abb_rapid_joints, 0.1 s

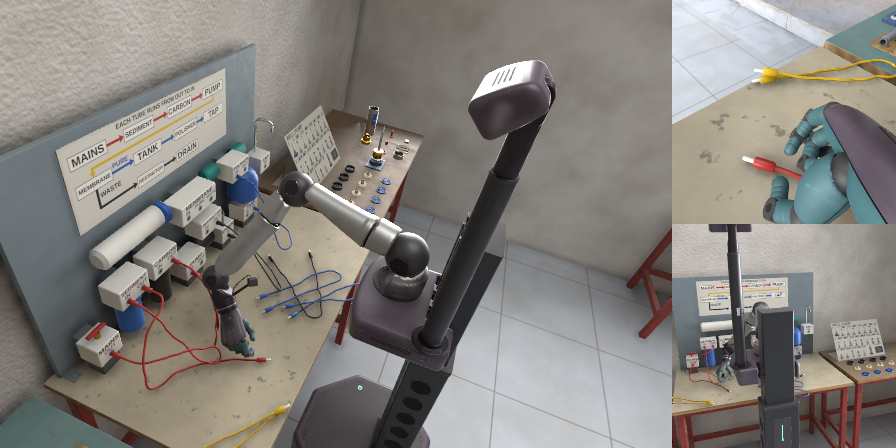R joints 8 82 37 76 -10 64 -88, 399 181 50, -44 -23 -86, -45 89 -1, 13, tips 17 27 106, 18 67 107, 6 44 74, -10 40 66, -22 39 60. Torso joints 778. Base. Camera 40 881 1161, 19 -76 -62, -93 -35 14
MoveAbsJ [8.3,82.0,36.6,76.1,-9.5,64.4,-88.3], vmax, fine, tool0;
g_MoveTo 13.0;
Set_thumb [17.4,27.3,105.8];
Set_index [17.6,66.7,107.5];
Set_middle [6.3,43.9,74.0];
Set_ring [-10.1,39.9,65.7];
Set_little [-21.6,39.2,59.8];
Set_torso [778.4];
Set_base [0.0,0.0,0.0];

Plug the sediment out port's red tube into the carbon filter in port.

MoveAbsJ [8.5,81.8,36.6,79.6,-9.9,61.6,-88.6], vmax, fine, tool0;
g_MoveTo 12.8;
Set_thumb [17.4,27.2,105.8];
Set_index [17.6,66.5,107.5];
Set_middle [6.3,43.9,74.2];
Set_ring [-10.1,39.9,65.6];
Set_little [-21.0,39.5,59.4];
